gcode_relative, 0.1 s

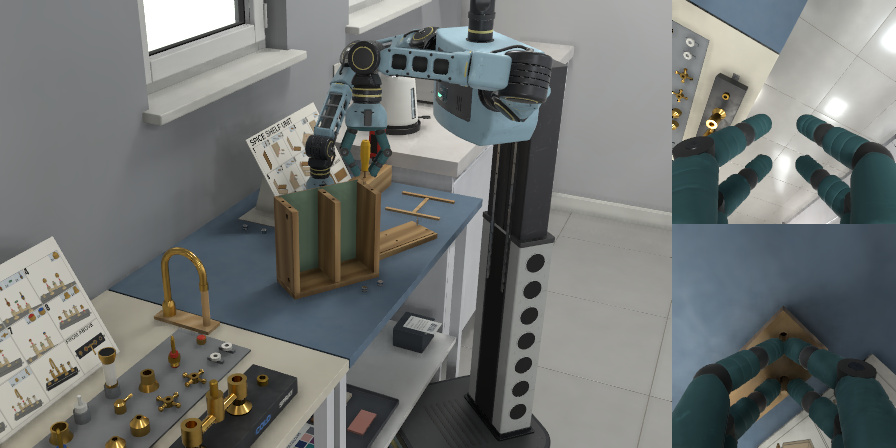R 366 -323 859, 0 0 -100, 100 -5 0, 0, tips 19 -7 131, 19 7 132, -19 10 132, -19 -10 132. L 473 326 1271, 8 18 -98, -96 28 -3, 18, tips 19 17 131, 19 -17 131, -19 -17 131, -19 17 131. Base. Camera 1010 1743 1869, -29 -86 -43, -95 32 0

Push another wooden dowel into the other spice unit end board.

T1 G91 G1 X-0.3 Y-0.5 Z11.4
T1 M100 (thumb) 0.0 -2.1 0.9
T1 M100 (index) 0.0 2.6 1.9
T1 M100 (middle) 0.0 3.6 1.9
T1 M100 (ring) 0.0 -3.6 1.9
T2 G91 G1 X0.0 Y0.0 Z0.0 A0.0 B0.0 C0.0 S17.2
